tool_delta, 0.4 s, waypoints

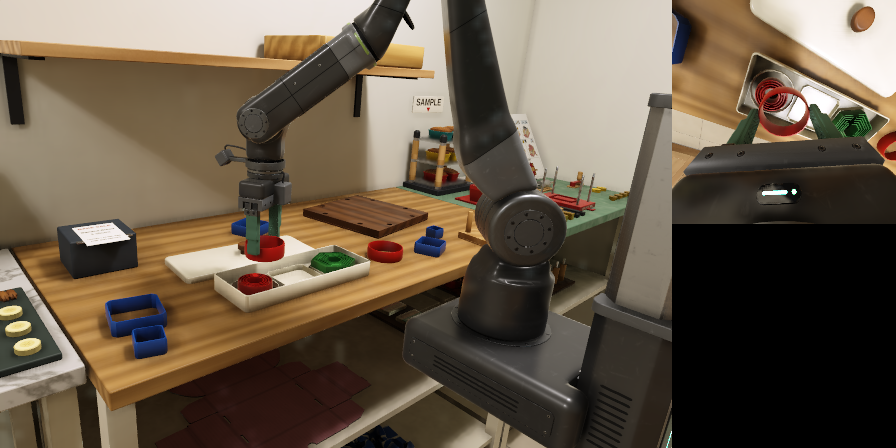R -113 311 860, 0 100 0, 32 0 95, 72. Base. Camera 1270, 2 30 95, 100 -6 0

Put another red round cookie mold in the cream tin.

R508475518501500500496 B500500500
